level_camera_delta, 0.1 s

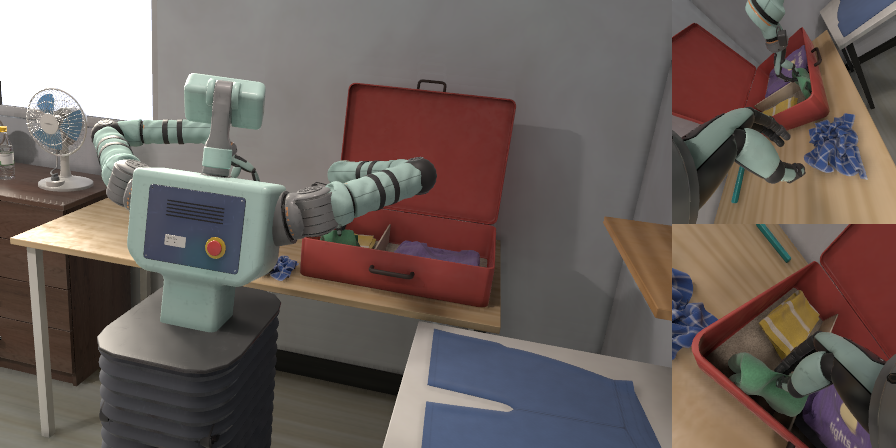R 53 604 1772, -6 97 -24, 24 25 94, 1, tips 5 35 102, 15 45 103, 3 51 105. L -237 504 1799, 0 100 0, -96 0 -27, 37, tips 12 -14 104, 17 -64 105, 3 -64 105. Base. Camera 748, 2 31 95, 100 -8 0

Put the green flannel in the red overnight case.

R500510502500500500499t511523488i502487494m500490496 L500500501500500500501t500500500i500500501m500500500 B500500500
